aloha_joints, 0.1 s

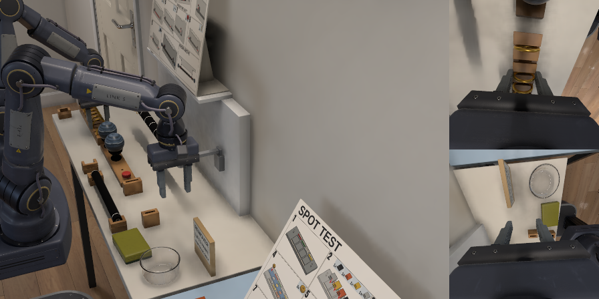R joints -31 11 -57 89 -9 76 -114, 392 -406 180, -1 0 -100, -100 -1 1, 50. L joints -9 10 -24 118 -20 49 88, 354 315 42, 0 -1 -100, -100 -2 0, 46. Torso joints 405. Base. Camera 32 -1609 954, 33 82 -47, 92 -38 -2
[-0.149, 0.176, -0.424, 2.068, -0.347, 0.850, 1.543, 0.42, -0.540, 0.191, -1.004, 1.561, -0.160, 1.334, -1.998, 0.46, 0.405, 0.000, 0.000, 0.000]

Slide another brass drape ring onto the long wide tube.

[-0.168, 0.140, -0.417, 2.042, -0.351, 0.917, 1.552, 0.37, -0.541, 0.190, -1.004, 1.561, -0.160, 1.334, -1.997, 0.46, 0.405, 0.000, 0.000, 0.000]
